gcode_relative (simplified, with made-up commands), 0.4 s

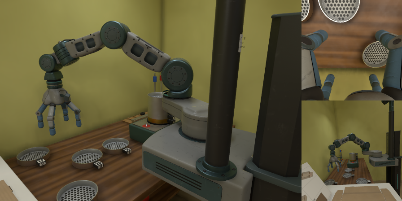R 626 205 143, -1 -1 -100, 71 71 -1, 138, tips 0 -79 157, 78 0 158, 0 79 158, -79 0 158. Base. Camera -235 576 478, 65 -72 -26, -74 -67 0

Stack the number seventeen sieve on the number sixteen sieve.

G91 G1 X37.1 Y80.6 Z-50.9
